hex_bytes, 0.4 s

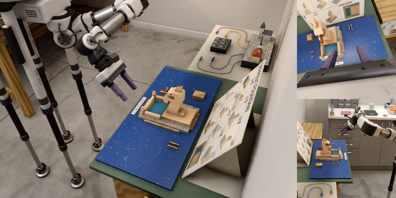R -102 625 762, 59 75 -30, -44 0 -90, 60. Base. Camera 807, -3 66 75, 100 5 0

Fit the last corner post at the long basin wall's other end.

done
